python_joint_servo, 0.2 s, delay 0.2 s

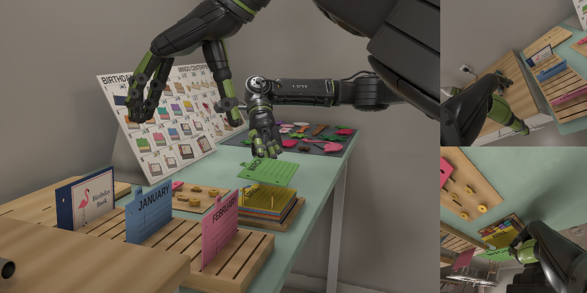R joints 69 57 -69 78 -56 94 -78, 455 -226 72, -25 96 -13, -16 -18 -97, 0, tips 14 40 124, 17 52 126, 7 45 62, -10 43 56, -22 41 51. L joints 113 60 -83 116 82 -88 56, 457 239 240, 0 0 -100, -100 0 0, 96, tips 15 12 123, 21 -106 124, 4 -106 125, -13 -107 122, -28 -104 102. Torso joints 334. Base. Camera 261 763 331, 27 -93 -23, -96 -29 2
right.servo_j([1.204, 0.988, -1.204, 1.355, -0.971, 1.643, -1.353])
right.gripper.move(0.000)
right.move_thumb(0.014, 0.040, 0.124)
right.move_index(0.017, 0.052, 0.126)
right.move_middle(0.007, 0.045, 0.062)
right.move_ring(-0.010, 0.043, 0.056)
right.move_little(-0.022, 0.041, 0.051)
left.servo_j([1.974, 1.053, -1.451, 2.032, 1.423, -1.542, 0.974])
left.gripper.move(0.096)
left.move_thumb(0.015, 0.012, 0.123)
left.move_index(0.021, -0.106, 0.124)
left.move_middle(0.004, -0.106, 0.125)
left.move_ring(-0.013, -0.107, 0.122)
left.move_little(-0.028, -0.104, 0.102)
torso.move(0.334)
base.move(0.000, 0.000, 0.000)

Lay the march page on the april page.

right.servo_j([1.199, 0.986, -1.205, 1.350, -0.973, 1.641, -1.358])
right.move_thumb(0.021, 0.065, 0.113)
right.move_index(0.022, 0.028, 0.114)
right.move_middle(0.007, 0.045, 0.063)
right.move_ring(-0.010, 0.042, 0.056)
right.move_little(-0.021, 0.040, 0.052)
